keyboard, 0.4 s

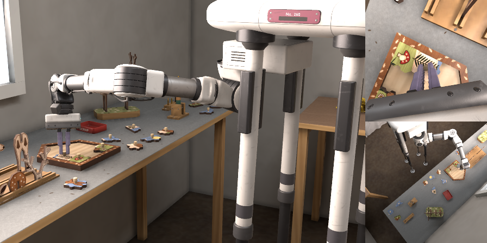R -387 494 1494, 6 94 -34, -98 -1 -20, 10. Base. Camera 1385, 0 25 97, 100 -1 0

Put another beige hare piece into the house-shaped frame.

> z20
